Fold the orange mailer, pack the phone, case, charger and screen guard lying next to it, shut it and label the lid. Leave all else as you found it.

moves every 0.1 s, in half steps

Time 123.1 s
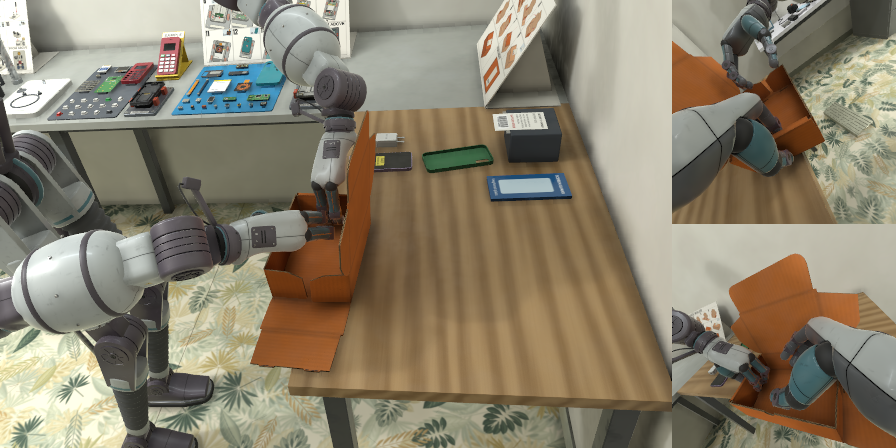C538 R463665456517557581598496482057t521519653i530597655m506596655e317652406 L477688494500600496515504599003t523457652i529434654m506432653e428598611

R446500379501506508500t500501500i500498500m500499500e440460435 L497506503493500502500i499525488e493506505
R435500386e431456443 L499506504493500502500
R427498392i500503500e425454449 L499506504493500502500
R421498399495494493500i500501500e422452456 L499506502493500502500
R423500409492488482500e426458473 L499508502493500502500
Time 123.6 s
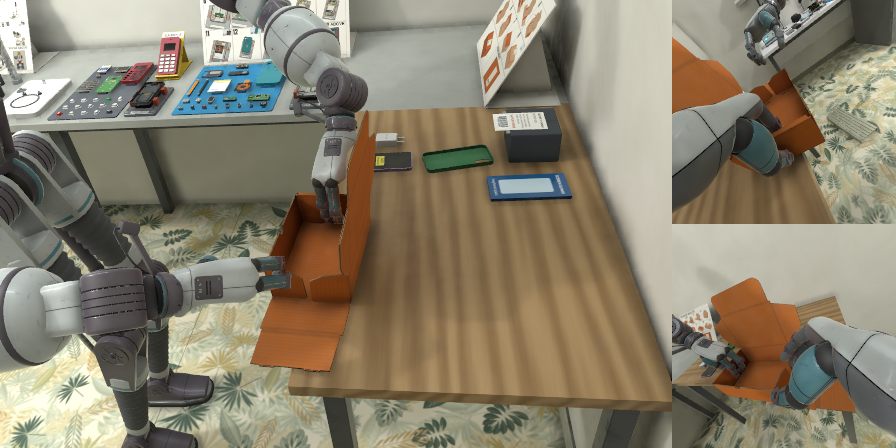C538 R445664428517559579598495482054t521521653i530595655m506595655e299641392 L477688495498599490515510598003t523457652i530434655m506432653e426600612

R437502429487482470500e441474494 L499508502493500502500
R451506450483478464500e461494514 L497508503492500503500
R464508466482476460500 L497508503492500503500
R471506472482476460500 L497508503493500502500
R477506478482476460500 L499508504490500502500
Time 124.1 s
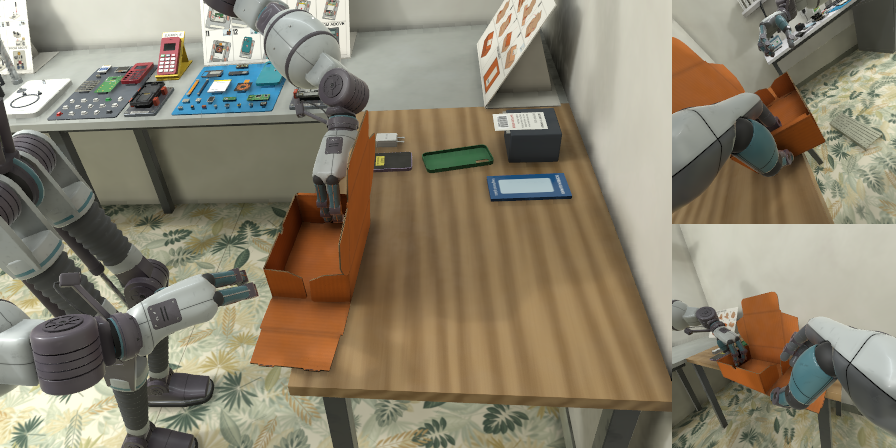C538 R434664416523564573593463503054t521521653i530596655m506595655e289639395 L477688495497599484514517598003t523456652i530434655m506431653e424603613

R477506480482476460500 L499506504487500502500t505469487i498527486
R479508482480474459500 L499506507486500504500
R479506482480474459500 L501508508485500503500
R479506482482474460500 L501506508485500503500
R479508482482476460500 L501506508485500503500
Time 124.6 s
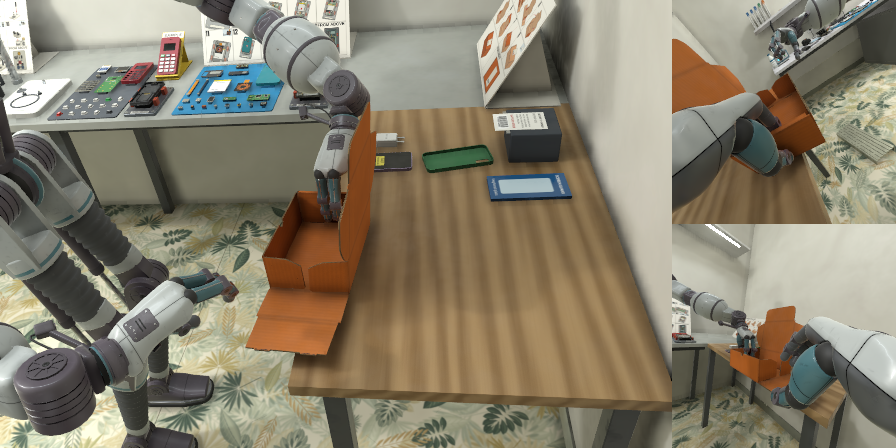C538 R429665411532567567571436530054t521521653i530596655m506595655e291643401 L477688496494596472514529595003t523456652i530434655m506431654e419608615

R480508483483476459500 L502508510486500504500
R479508482480476459500 L502508513486500504500
R479508482480474459500 L503508515485500503500
R480508483482476463500 L503510515486500504500
R488506490488484477500 L501510511490500502500
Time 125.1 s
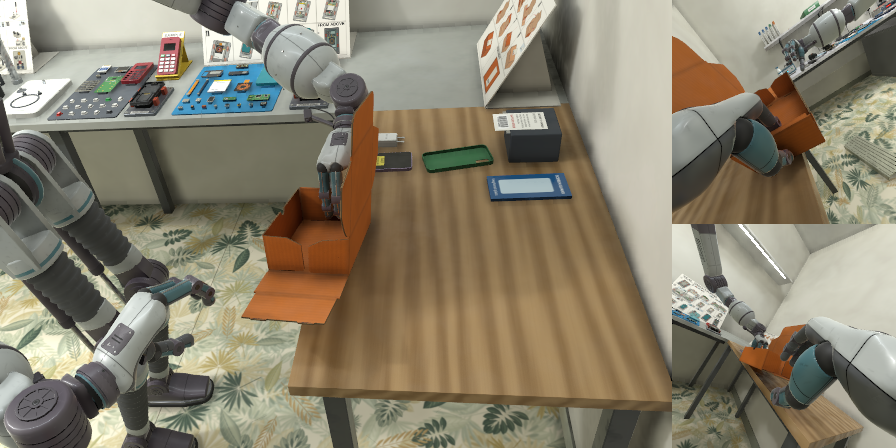C538 R424666405543564564538423552054t521521653i530596655m506595655e295645402 L477689498492591460513541590003t523456652i530434655m506431654e414614616

hold
Lt505470488
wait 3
R502500501
hold
R500500503
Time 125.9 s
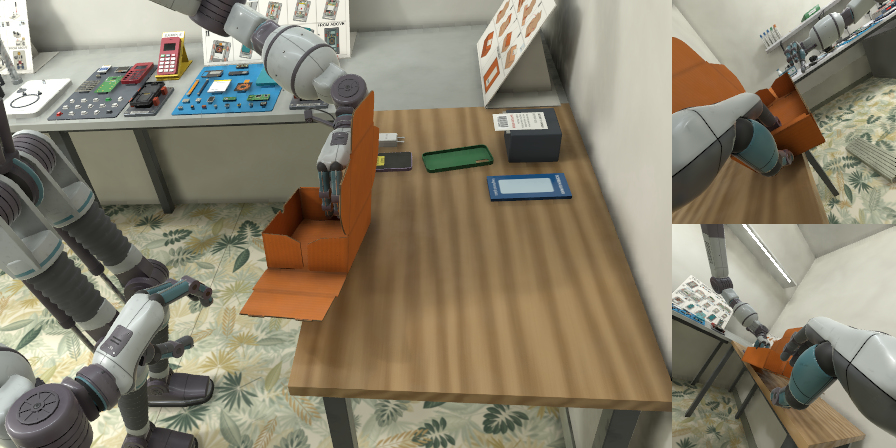C538 R423667406542564564536424553054t521521653i530596655m506595655e296645402 L477689499492591459513542590003t523456652i530433655m506431654e413614616

hold
hold
hold
L501510508490500502500e491512498
L502512513479500506500
L501512517471498506500
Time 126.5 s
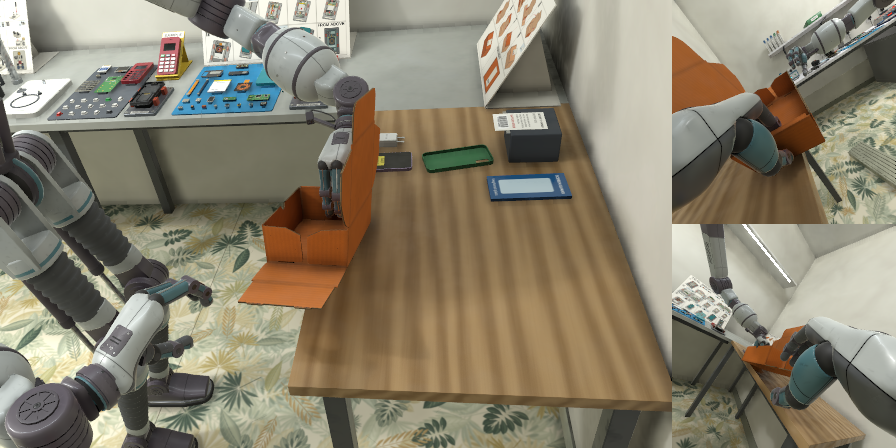C538 R423667406542564564536424553054t521521653i530596655m506595655e296645402 L478689499490588453512548587003t523456652i530433655m506431654e411616615

L501512514472498505500t506471488i498529485
L499510510482500503500
L500508503493500502500
R501502498
hold
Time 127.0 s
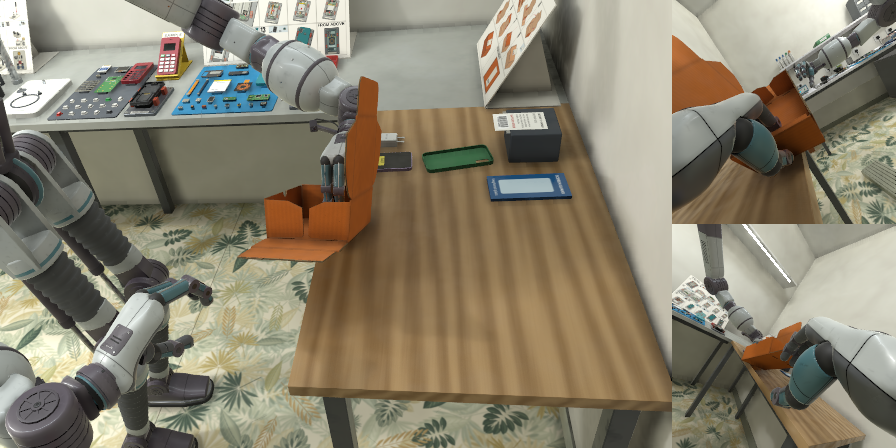C538 R423667406542564564536423553054t521521653i530596655m506595655e296645402 L478689501489580441510560580003t523456652i530434655m506431653e407622613

hold
R531504498500498500500
R561506494
R579500500500496500500
R576494510
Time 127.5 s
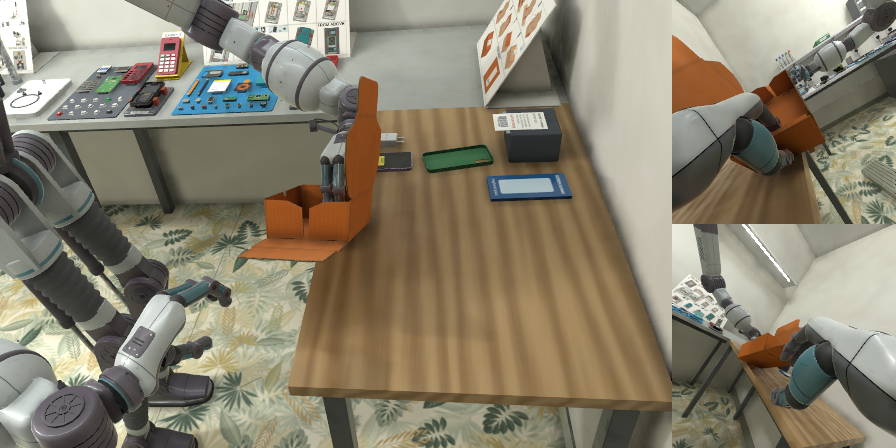C538 R433668405541564565535423554054t521521653i530596655m506595655e306647399 L478689501489580442510559580003t523456652i530434655m506431653e407622613

R572484520e556506488
R569480528e549504492
R567476529
R564478529 L498506499503500500500
R547494522500498500500 L497506495511500499500
